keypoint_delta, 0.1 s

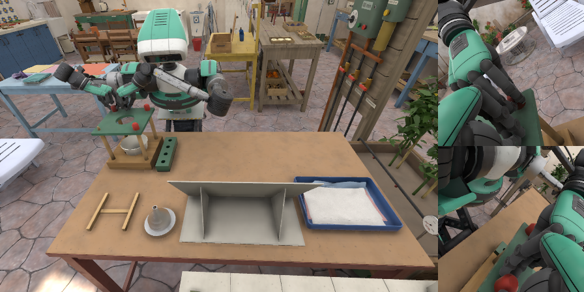R -518 459 877, 13 99 3, 98 -13 16, 16, tips 15 31 124, 24 60 125, 7 64 126, -10 43 56, -22 42 51. L -448 462 870, -20 98 -3, 96 21 19, 0, tips 15 -43 123, 24 -50 126, 6 -52 125, -10 -42 60, -22 -40 54. Base. Camera 696, -2 63 77, 100 3 0

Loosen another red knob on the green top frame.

R500500500515497503485501498t501522492i497486495m499484493r500500500l500500500 L500506500500501500500501500t500498499i499502500m500501500r500500501l501500500 B500500500
